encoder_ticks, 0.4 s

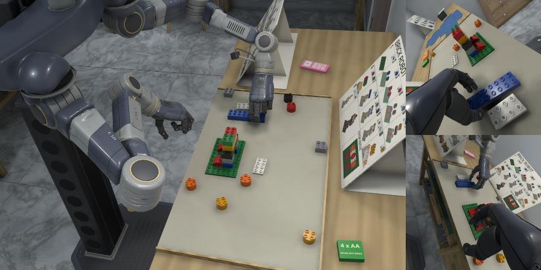R joints 26 74 -100 139 36 -85 73, 276 -3 136, 0 0 -100, 77 64 0, 43, tips 15 18 124, 24 75 125, 6 76 125, -10 41 66, -22 39 59. L joints 56 74 -99 72 116 -68 -83, 482 233 38, 0 0 -100, 1 100 0, 44, tips 15 -17 124, 23 -76 126, 7 -76 125, -10 -40 66, -22 -39 59. Torso joints 549. Base. Camera 667 -897 976, -24 71 -67, 97 24 -9
2344,2887,906,3628,2456,1085,2883,43,15,18,124,24,75,125,6,76,125,-10,41,66,-22,39,59,2681,2895,917,2869,3363,1271,1100,44,15,-17,124,23,-76,126,7,-76,125,-10,-40,66,-22,-39,59,549,0,0,2048

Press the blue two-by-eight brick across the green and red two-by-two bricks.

2344,2887,905,3628,2456,1085,2883,43,15,18,124,24,75,125,6,76,125,-10,40,66,-22,39,59,2684,2882,910,2882,3349,1282,1096,44,15,-17,124,23,-76,126,7,-76,125,-10,-40,66,-21,-39,59,549,0,0,2048
